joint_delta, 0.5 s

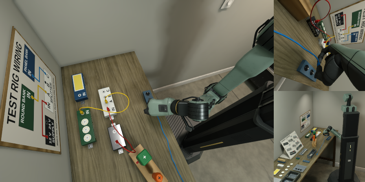R joints -75 -9 139 -45 -103 -5, 312 252 85, 40 -43 -81, 70 72 -4, 0, tips 22 43 128, 30 68 131, 8 53 76, -13 50 68. Torso joints 672. Base. Camera 236 548 738, 27 -41 -87, -79 -62 5

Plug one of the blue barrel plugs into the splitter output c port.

R732583519679474425501t502516491i498484490m500501500r500502499
